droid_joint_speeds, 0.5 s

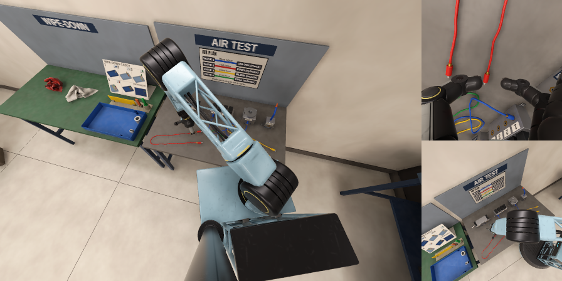R joints -38 63 -13 103 19 14 4, 639 268 89, 10 -9 -99, 98 19 8, 31, tips 0 -28 158, 30 125 157, 0 26 160, -30 125 157. Torso joints 811. Camera 2 196 1092, 45 -6 -89, -13 -99 0

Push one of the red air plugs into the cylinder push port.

[-0.07, 0.12, -0.16, -0.05, 0.07, 0.08, 0.22, 0.80, 0.000, 0.000, 0.000, 0.000, 0.000, 0.000, 0.000, 0.000, 0.000, 0.000, 0.000, 0.000, 0.001]
